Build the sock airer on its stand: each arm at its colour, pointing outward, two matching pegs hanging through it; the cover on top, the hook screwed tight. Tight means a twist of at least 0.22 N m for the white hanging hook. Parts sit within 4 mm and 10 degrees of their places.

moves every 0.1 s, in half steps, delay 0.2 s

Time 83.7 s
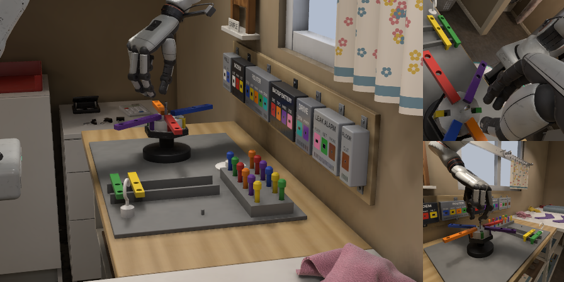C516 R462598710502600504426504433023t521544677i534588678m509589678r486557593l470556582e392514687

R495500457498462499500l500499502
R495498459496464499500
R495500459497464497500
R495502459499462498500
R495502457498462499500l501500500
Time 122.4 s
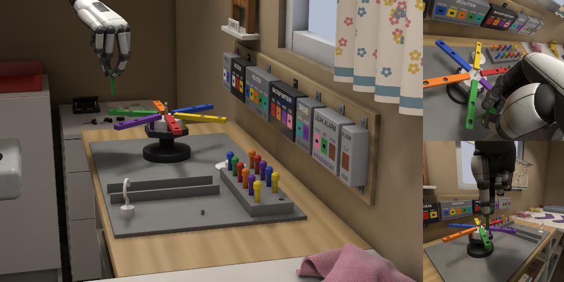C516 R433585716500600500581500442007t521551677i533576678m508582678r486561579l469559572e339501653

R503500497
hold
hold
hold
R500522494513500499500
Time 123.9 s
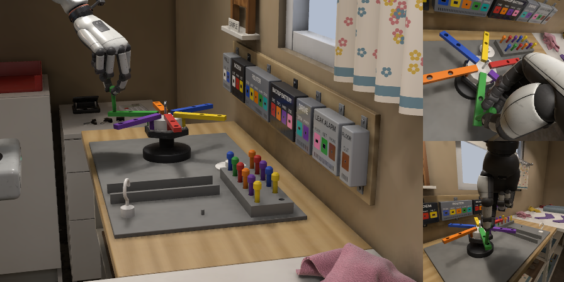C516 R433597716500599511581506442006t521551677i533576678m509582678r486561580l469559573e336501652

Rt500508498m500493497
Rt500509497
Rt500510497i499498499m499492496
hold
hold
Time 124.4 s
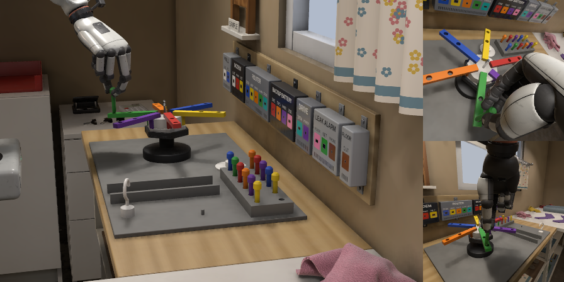C516 R433598715500599511581507442006t521552676i534575678m509582678r486561580l469559573e336501652

R501478498
R501452498
R501440498t500508498
R500446500t500507498i500498500m500493497
R500466500t500509498
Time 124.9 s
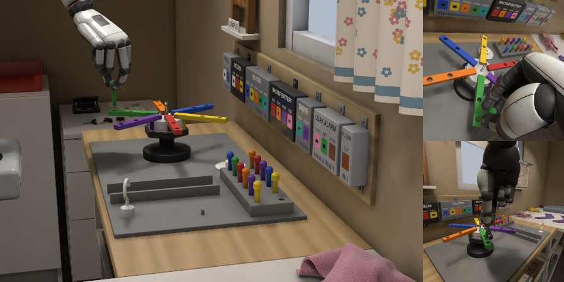C516 R433591715500599511581506442006t521552676i533575677m508582678r486561580l469559573e335501651

Rt500510497
hold
Rt500507498m500494497
R501502498503500503500
R504522495510500509500
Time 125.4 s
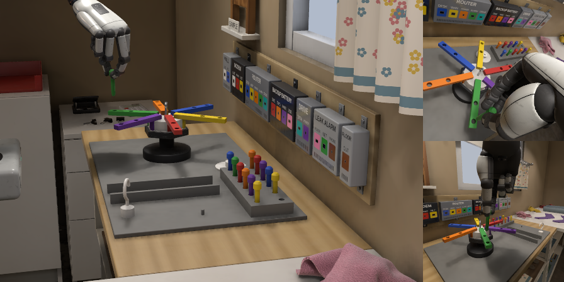C516 R433586715500599511581506442006t521552677i534575678m508582678r486561580l469559573e334502650

R506542493517500513500
R506544493514500508500
R501532496t499508497i499498499m500493497
R499522498t500509497
R499516498t500508497
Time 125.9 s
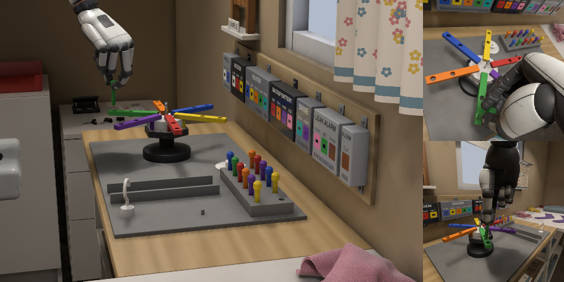C516 R434593715493598520581518443006t521551677i534575678m509582678r486561580l469559573e333502651

R501512498t500507498
R500508500
R500508500i500499500m500494498
R501508498
hold
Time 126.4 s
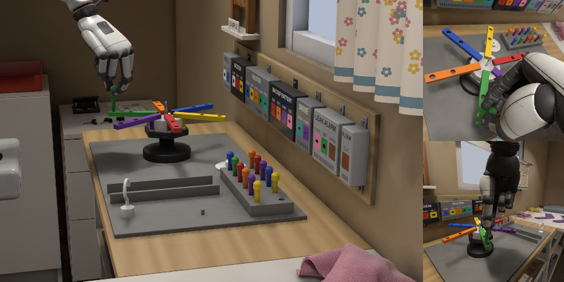C516 R434597715493598520581517443006t521551676i533575678m509582678r486561580l469559573e333501652

R501504498
hold
Rt500508498i499498499m499493497
Rt500507498
Rt500508498
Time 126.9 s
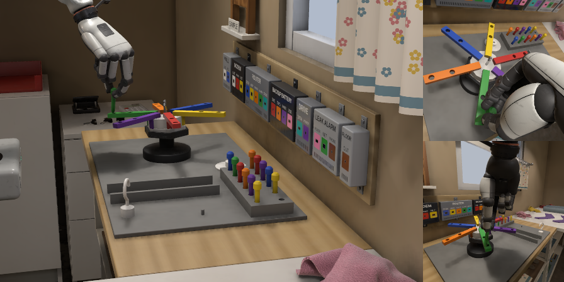C516 R434598715493598520581517443006t521551676i534575678m509582678r486561580l469559573e334501652

R500496500t500509497m500492496
R500476500t500510497
R501454498t500507498m500494497
R499442498
R500444500
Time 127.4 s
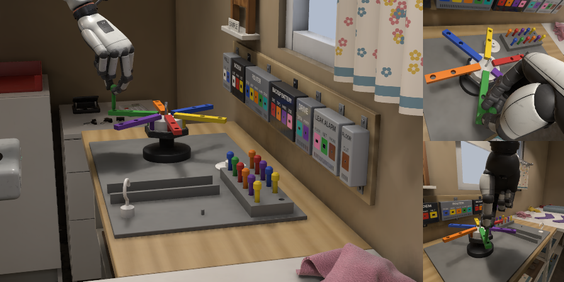C516 R434593715493598520581517443006t521551676i533575678m509582678r486561580l469559573e332502651

R500466500t500509498m500493497
Rt500510497
Rt500508498
Rt499507498m500494497
R501504498502500501500
R499522498506500502500
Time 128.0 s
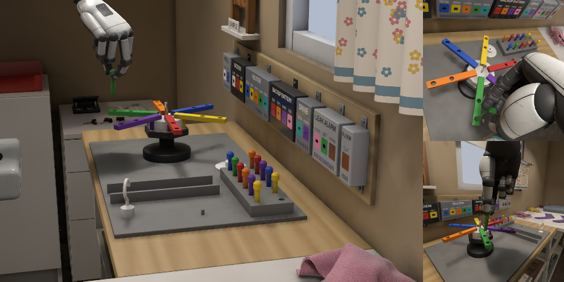C516 R434585715493598520581517443006t521551676i533575678m509582678r486561580l469559573e331502650

R499542496508500502500
R499544496506500502500
R501532498t500508497m499493497
R500522500t500509497m499492497
R500516500t500507498i500499499m500494497
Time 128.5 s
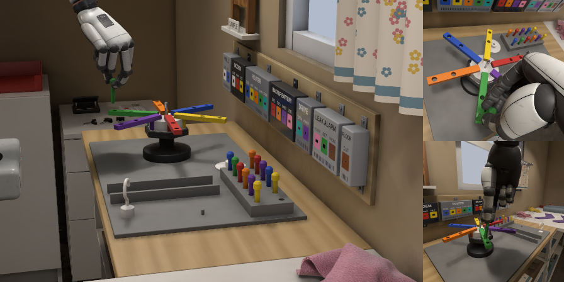C516 R434593715492597524580521444006t521551676i533575678m509582678r486561580l469559573e331502651

R499512498
R499508498
R501506498
R501506498
R501504498
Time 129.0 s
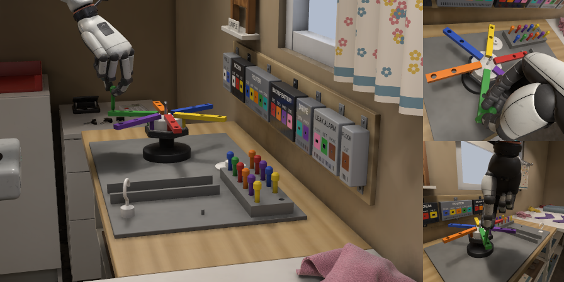C516 R434597715492597524580521444006t521551676i534575677m509582678r486561580l469559573e332502651

R500504500
hold
Rt500508498m499493497
R501500498t500507498
Ri499498500
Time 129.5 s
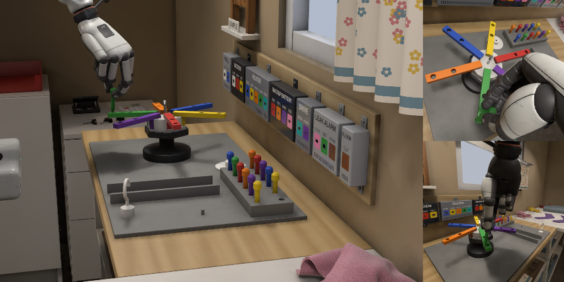C516 R434598715492597524580521444006t521551676i534575677m509582678r486561580l469559573e332502652

R501496498t500509498i499497500m500492497
R501476498t500508498i499498500
R501454498t500506498m500493497
R500442500
R500446500500500500500t500507498
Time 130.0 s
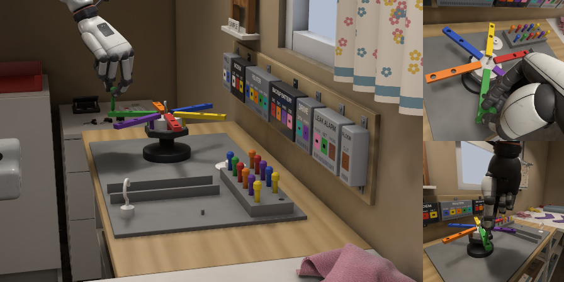C516 R434596715492597524580521444006t521552676i533575678m509582678r486561580l469559573e331502651

R500466500t500509498
Rt500510498i500498499m500493497
Rt500510497
R501500498t500507498i500499499m500494497
R501502498
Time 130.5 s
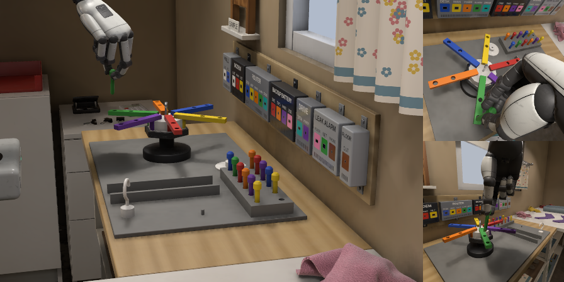C516 R434586715492597524580520444006t521551677i533575678m509582678r486561580l469559573e330503650

R501520498
R501540498
R501544498
R501534498
R499522498t500508498i499498500m499492497
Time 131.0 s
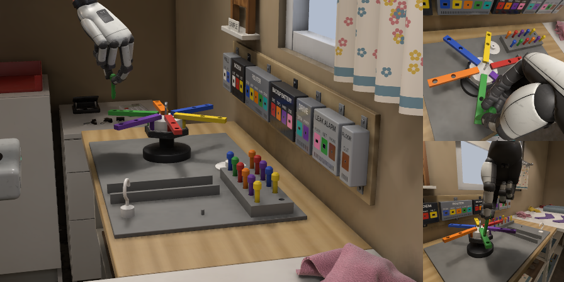C516 R434590715492597524580521444006t521551676i534576678m509582678r486561580l469559573e330502651

R498514499t500507498m499493498
R500510500
R501510498
R501508498m500494497
R501506498t500508498m500493497
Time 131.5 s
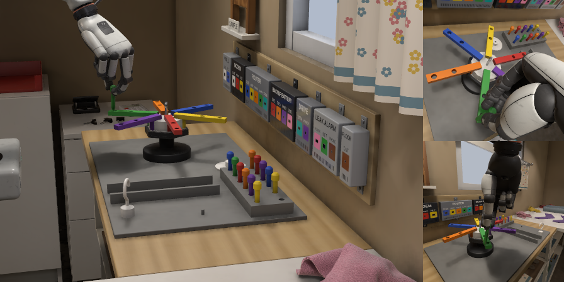C516 R434596715492597524580521444006t521551677i533575678m509582678r486561580l469559573e331502651

R501504498t500507498m500494497
hold
R500502500
hold
hold
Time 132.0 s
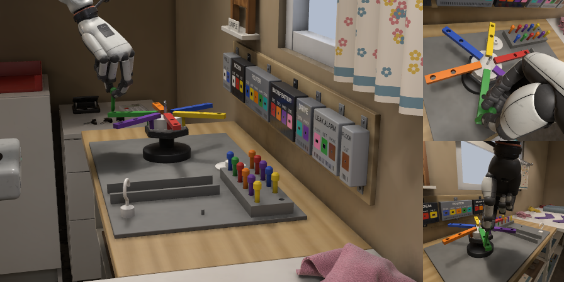C516 R434598715492597524580521444006t521551677i533575678m509582678r486561580l469559573e332502652

hold
R501476498
R501452498
R501440498
R500448500t500508498m500493497
R500466500t500509497i500497499
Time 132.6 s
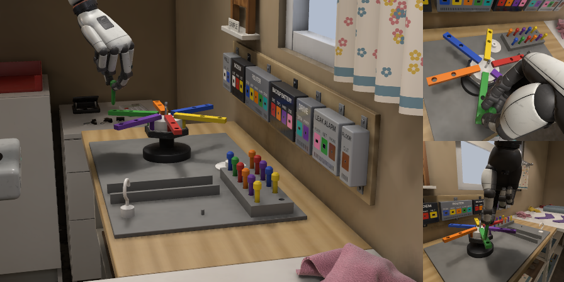C516 R434591715492597524580520444006t521551677i533575678m509582678r486561580l469559573e331502651

Rt500510497m500492496
hold
Rt499507498i499499499m499494497
R500500500498500499500
R499510504485500496500
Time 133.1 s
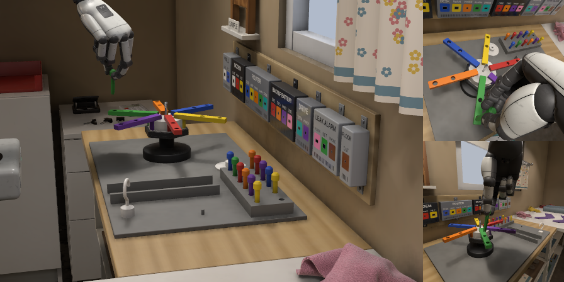C516 R434586715492597524580521444006t521551676i534575678m509582678r486561580l469559573e330503650

R497520510471500492500
R496528513465500490500
R497528512469500491500t500508498m500493497
R498528506481500495500t500509497i500497499
R499528502t500510497m500492496
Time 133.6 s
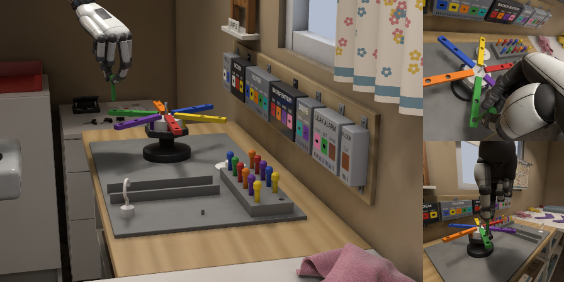C516 R434590716498600503581504441006t521551676i533576678m508582678r486561580l469559573e337501653

R501524498
R499516498t499506498i499499500m500494497
R499510498
R501508498
R501506498
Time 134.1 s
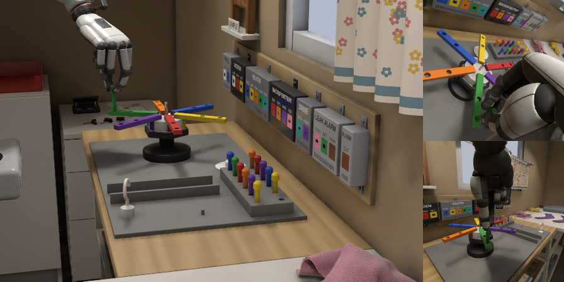C516 R433596716500600498581499441006t521551676i534575678m509582678r486561580l469559573e342500657

R501506498
hold
R501504498
hold
hold
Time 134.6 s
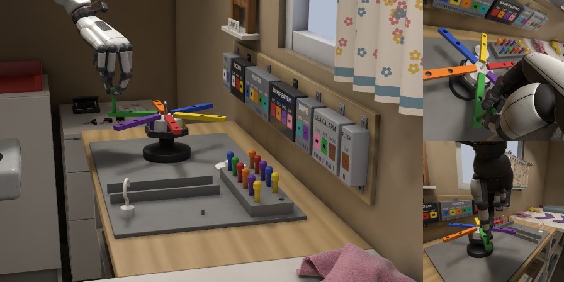C516 R434598716500600498581499441006t521551676i533575678m509582677r486561580l469559573e342500657

hold
R499500498t500509498m500493498
Rt500507498m500494498
R499500496
R499500496
hold
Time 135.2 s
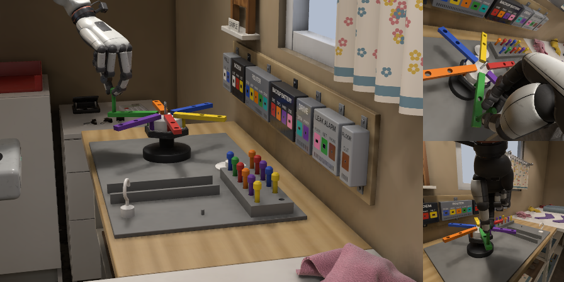C516 R434598716500600498581499441006t521551676i533575678m509582678r486561580l469559573e342500657

hold
Rt500505499m500495498
R498498499t500502500i500499500m500498500
Rt500499500i500501500m500501500
R501498498t500499500i500502500
R501498498t500498500i500503500m500502500
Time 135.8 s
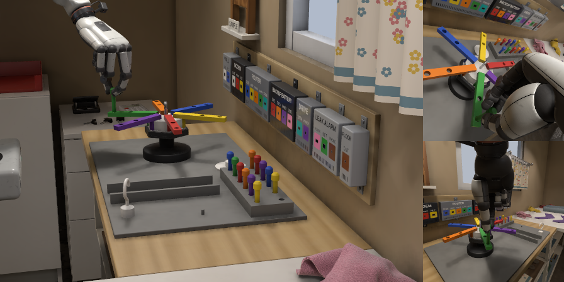C516 R433598716500600498581499441007t521551677i533575678m509582678r486561580l469559573e342500657

Rt500498500i500503500m500503500
Rt500494500i500508500m500506500r500499502l500499502
Ri500511500m500507500r500500505l500500504
R501498498m500503500r500499506l501497507
Rt500499500r500499504l501499504
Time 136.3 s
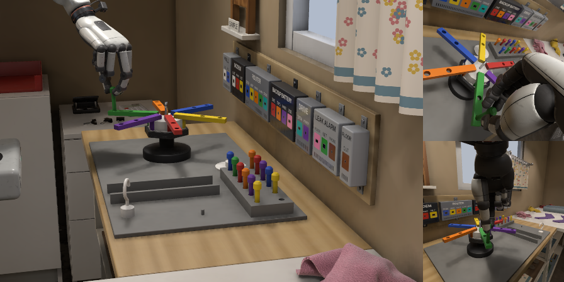C516 R433598716500600498581499441014t521547677i533580678m509586678r486561580l469559573e342500657

Ri500501500m500498500r500496506l501496505
R501492498r500497505l501499506
R501484498t500501500r500497505l501498504
R501470498r500500503l501500502
R504460495r500500503l500500501
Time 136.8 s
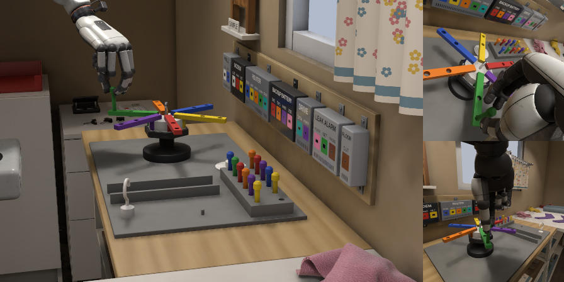C516 R433597716500600498581499441024t521544677i533589678m509589678r486557589l470555582e342500657

R518460480
R537468463500498500500
R555482443499496502500
R572490429500494500500
R578498422501494498500
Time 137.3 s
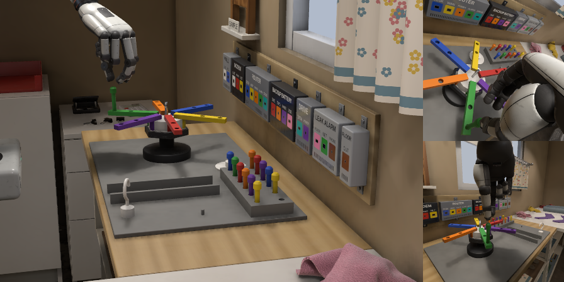C516 R437588712499600498581499442023t521544677i533589678m509589678r486557594l469555584e339500655

R578504420501494498500
R578508420499494498500
R581510419499494496500
R578512420499496496500
R578514420499496496500
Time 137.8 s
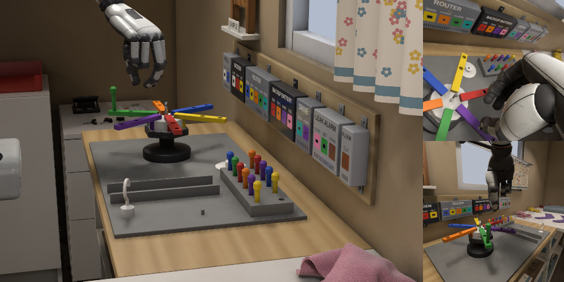C516 R458588692498600499585502447023t521545677i533589678m509589678r486557594l469555584e339500660

R578516420499494496500
R578516422499494496500
R578518422499494496500
R578520422499496498500
R578522422499496498500
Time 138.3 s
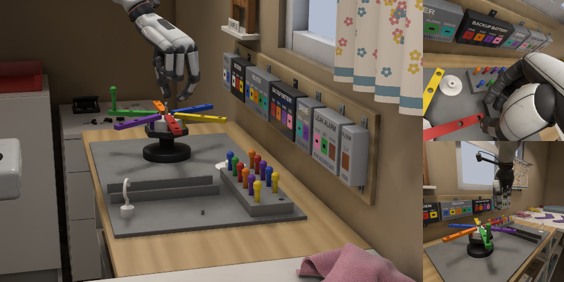C516 R479592671498600500588502452023t521545677i533589678m509589678r486557594l469555584e351499665

R578522422499494496500
R576524422499494496500
R575524423499496496500
R577526424499496496500
R575528423499494496500
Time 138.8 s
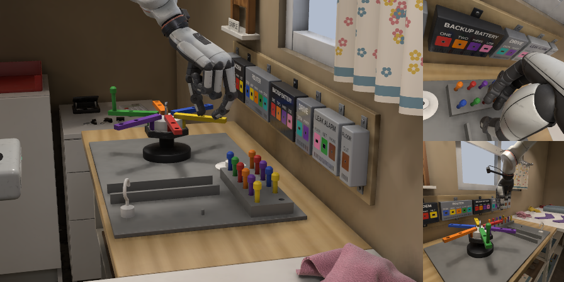C516 R501598650498600500590502457023t521545677i533589678m509589678r486557594l469555584e371502664

R575530423499494496500
R575532425499496498500
R574536427499496498500
R569542430499494496500
R555544445
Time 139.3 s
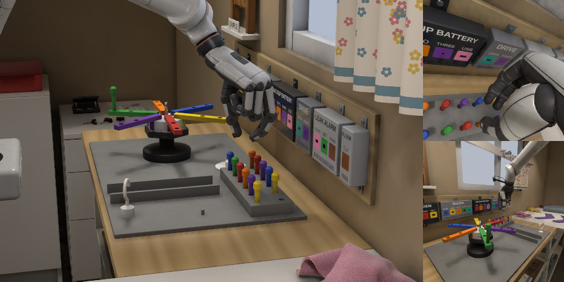C516 R522605630498600500592502461023t521545677i533589678m509589678r486557594l469555584e392512656

R540542461499498496500
R519524483
R505508495
hold
hold
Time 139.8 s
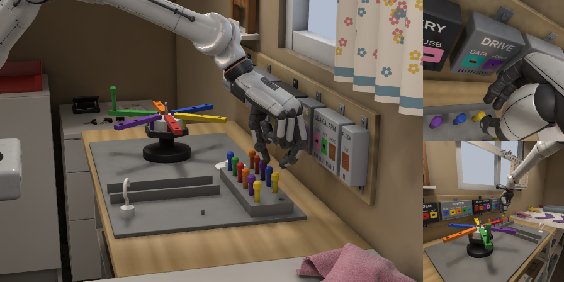C516 R535616616499600500593501465023t521545677i533589678m509589678r486557594l469555584e406523649

hold
hold
R497498503
R496496505
hold
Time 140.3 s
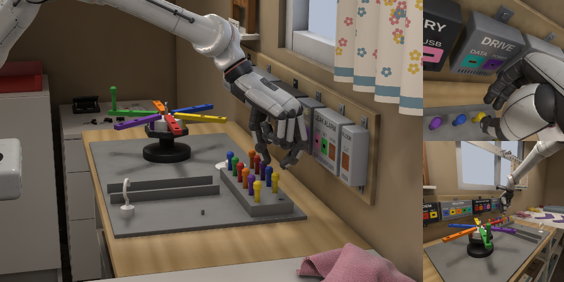C516 R535616617500600500593500464023t521545677i533589678m509589678r486557594l469555584e406523649

hold
hold
R496514501502500501500
R492530500
R494538500
